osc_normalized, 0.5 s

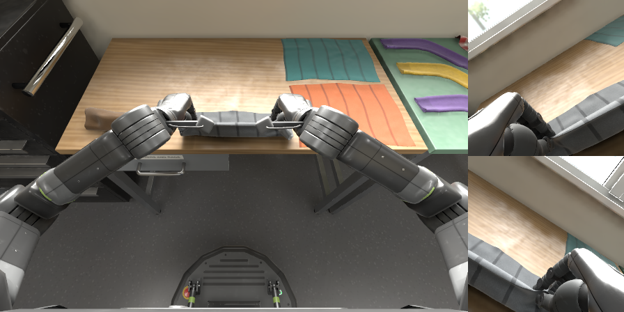R 491 -114 836, 26 14 -96, 96 0 26, 0, tips 15 41 125, 26 50 126, 3 50 127, -13 47 122, -27 49 109. L 492 110 836, 26 -15 -95, -97 0 -26, 0, tips 12 -41 124, 19 -52 126, 3 -51 127, -13 -47 122, -28 -49 109. Base. Head 0 52. Camera 131 0 1272, 51 0 -86, 0 -100 0

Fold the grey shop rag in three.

[0.193, 0.000, -0.037, -0.002, 0.449, -0.009, 1.00, 0.000, 0.000, 0.000, 0.000, 0.000, 0.000, 0.000, 0.000, 0.000, 0.000, 0.000, 0.000, 0.000, 0.000, 0.000, 0.189, 0.000, -0.039, 0.002, 0.452, -0.008, 0.99, 0.000, 0.000, 0.000, 0.000, 0.000, 0.000, 0.000, 0.000, 0.000, 0.000, 0.000, 0.000, 0.000, 0.000, 0.000, 0.000, 0.000, 0.000, 0.000, 0.000]
